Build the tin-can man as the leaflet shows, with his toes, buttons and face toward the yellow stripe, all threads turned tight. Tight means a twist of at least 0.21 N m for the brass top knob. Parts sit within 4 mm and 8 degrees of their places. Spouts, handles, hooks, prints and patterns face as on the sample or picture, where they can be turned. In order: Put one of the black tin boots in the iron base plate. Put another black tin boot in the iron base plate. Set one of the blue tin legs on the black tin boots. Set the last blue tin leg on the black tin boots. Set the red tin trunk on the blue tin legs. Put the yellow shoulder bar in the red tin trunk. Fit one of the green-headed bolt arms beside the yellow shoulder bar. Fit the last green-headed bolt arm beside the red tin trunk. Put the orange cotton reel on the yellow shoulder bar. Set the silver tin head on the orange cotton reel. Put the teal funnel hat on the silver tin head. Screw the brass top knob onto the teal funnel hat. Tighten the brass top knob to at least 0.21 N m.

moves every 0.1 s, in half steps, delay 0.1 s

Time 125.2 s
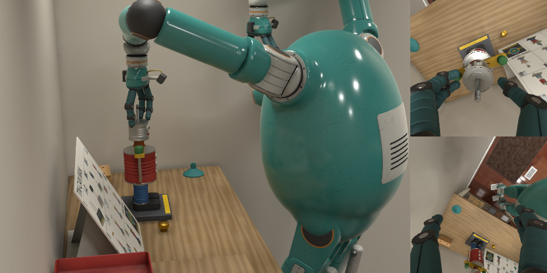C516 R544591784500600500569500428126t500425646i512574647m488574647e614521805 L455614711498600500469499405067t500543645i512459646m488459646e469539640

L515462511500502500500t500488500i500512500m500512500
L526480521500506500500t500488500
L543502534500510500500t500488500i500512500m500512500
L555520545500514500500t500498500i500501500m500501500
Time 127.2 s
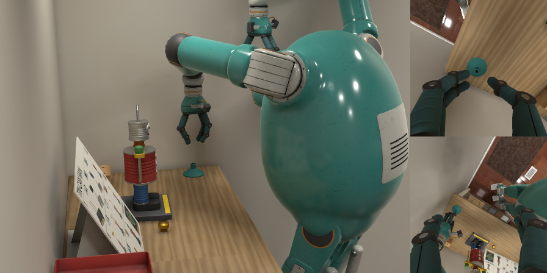C516 R544591784500600500569500428126t500425646i512574647m488574647e614521805 L492656789500600500417500445031t500525645i512476646m488477646e485570718

L494552516501508502500
L496534505501504502500
L496516501
L500506500500502500500
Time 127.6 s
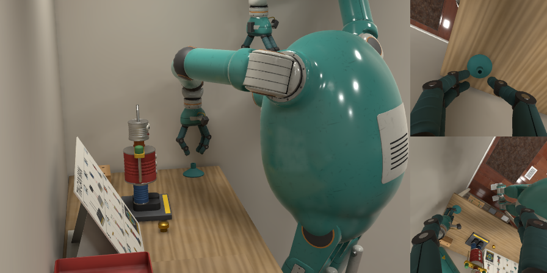C516 R544591784500600500569500428126t500425646i512574647m488574647e614521805 L491666792500600500414500450031t500525645i512476646m488477646e491580722

hold
L500500500
hold
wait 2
L499512498
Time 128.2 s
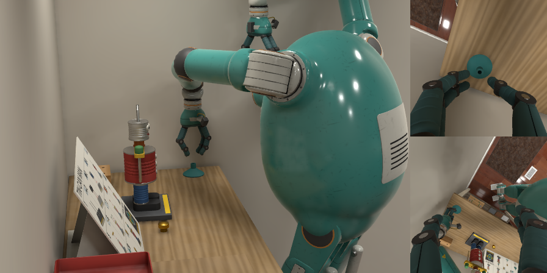C516 R544591784500600500569500428126t500425646i512574647m488574647e614521805 L491666793500600500413500450031t500525645i512476646m488477646e491581722

L497526495
L497540495
L496542498t500496500i500504500m500503500
L500538500t500495500i500505500m500504500
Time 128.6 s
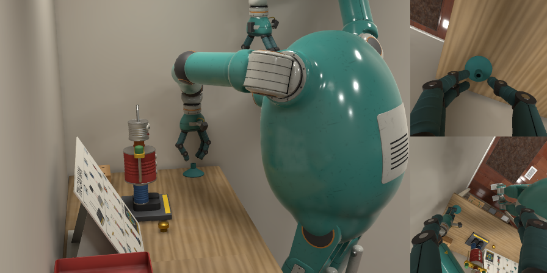C516 R544591784500600500569500428126t500425646i512574647m488574647e614521805 L491671792500600500413500450031t500525645i512476646m488477646e491584722

L500526500
Lt500495500i500505500m500504500
L500504500t500495500i500505500m500504500
Li500505500m500504500
